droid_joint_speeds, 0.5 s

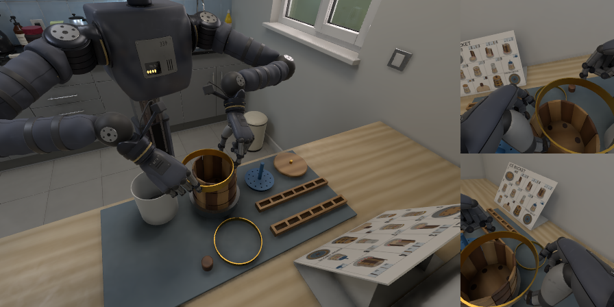R joints 66 59 -75 122 58 -51 64, 493 -125 1082, -8 41 -91, 98 20 0, 38, tips 12 10 124, 14 83 125, 6 44 73, -10 40 65, -21 40 58. L joints 67 39 -79 125 37 -71 95, 479 20 1081, 1 -42 -91, -100 0 -1, 39, tips 12 -10 124, 14 -84 125, 6 -43 72, -10 -40 65, -22 -39 59. Torso joints 822. Base. Camera 843 -290 1530, -56 49 -67, 63 78 5

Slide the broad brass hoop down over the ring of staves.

[-0.05, -0.15, -0.02, 0.07, -0.22, -0.11, 0.22, 0.62, 0.000, 0.000, 0.000, 0.000, 0.000, 0.000, 0.000, 0.000, 0.000, 0.000, 0.000, 0.000, 0.000, 0.000, 0.000, -0.07, 0.23, -0.01, 0.15, -0.03, 0.10, -0.02, 0.62, 0.000, 0.000, 0.000, 0.000, 0.000, 0.000, 0.000, 0.000, 0.000, 0.000, 0.000, 0.000, 0.000, 0.000, 0.000, -0.001, 0.000, 0.000, 0.000]
